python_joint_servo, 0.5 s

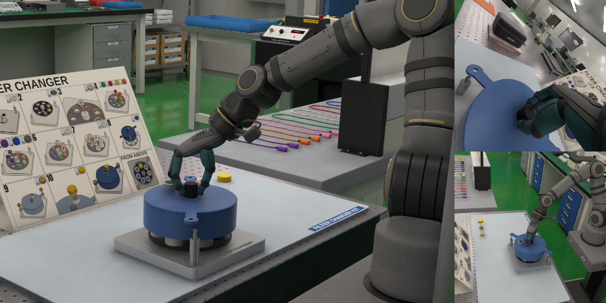R joints 73 25 73 119 8 25 -54, 479 30 127, 4 0 -100, 77 64 3, 17, tips 13 24 104, 20 54 105, 5 51 105. Torso joints 501. Base. Camera -357 995 537, 60 -76 -26, -78 -63 4
arm.servo_j([1.270, 0.428, 1.270, 2.072, 0.133, 0.433, -0.949])
arm.gripper.move(0.017)
arm.move_thumb(0.013, 0.024, 0.104)
arm.move_index(0.020, 0.054, 0.105)
arm.move_middle(0.005, 0.051, 0.105)
torso.move(0.501)
base.move(0.000, 0.000, 0.000)

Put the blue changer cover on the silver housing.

arm.servo_j([1.268, 0.493, 1.260, 2.050, 0.118, 0.462, -0.990])
arm.gripper.move(0.002)
arm.move_thumb(0.014, 0.036, 0.100)
arm.move_index(0.019, 0.046, 0.103)
arm.move_middle(0.005, 0.047, 0.103)
